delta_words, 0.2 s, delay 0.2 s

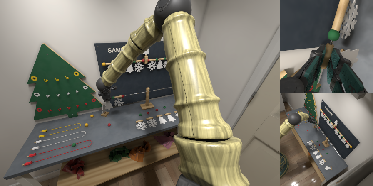R -259 470 713, -19 80 57, 25 60 -76, 15. Base. Head -41 31. Camera 653, 0 51 86, 100 0 0

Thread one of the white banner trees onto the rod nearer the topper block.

R right 4 away 1 tipnear 1 close 6 B500500500 E500500
